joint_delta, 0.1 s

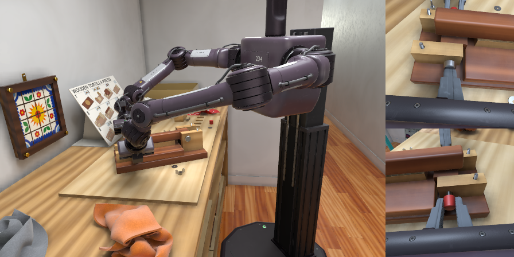R joints 95 49 -127 73 -12 57 -122, 588 -189 877, 3 84 -54, 100 -3 0, 19. L joints 89 23 -106 70 -37 33 58, 593 -35 876, -2 -70 -71, -100 3 0, 0. Torso joints 675. Base. Camera 690 861 1279, -32 -89 -32, -94 35 -4

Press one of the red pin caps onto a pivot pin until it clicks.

R499497504505500493503481 B500500500
